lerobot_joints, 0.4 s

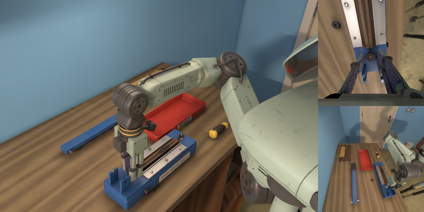R joints 27 109 -74 124 115 -92 1, 508 237 94, 1 0 -100, -99 -16 -1, 32. Torso joints 605. Base. Camera -90 548 793, 68 -45 -57, -53 -85 4
{"j1.pos": 26.7, "j2.pos": 109.3, "j3.pos": -73.5, "j4.pos": 124.0, "j5.pos": 114.8, "j6.pos": -92.3, "j7.pos": 1.1, "grip.pos": 27, "t1.pos": 604.7, "forward.pos": 0.0, "left.pos": 0.0, "turn_left.pos": 0.0}

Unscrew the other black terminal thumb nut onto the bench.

{"j1.pos": 26.7, "j2.pos": 109.6, "j3.pos": -73.5, "j4.pos": 123.8, "j5.pos": 115.2, "j6.pos": -92.3, "j7.pos": 57.2, "grip.pos": 27, "t1.pos": 604.2, "forward.pos": -0.1, "left.pos": -0.2, "turn_left.pos": 0.0}
